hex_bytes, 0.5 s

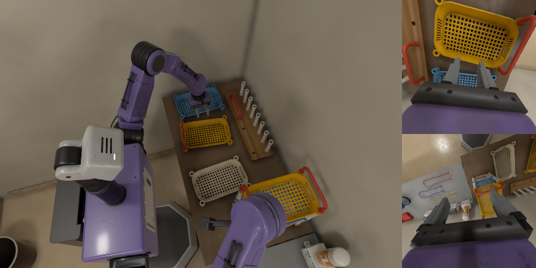R 89 653 73, 0 100 0, -15 0 99, 94. L -14 1068 698, 13 98 -14, -97 10 -20, 41. Base. Camera 2051, -2 88 47, 100 2 0

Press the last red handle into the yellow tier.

8008008008008008000005E529392F9266BE792919800800800
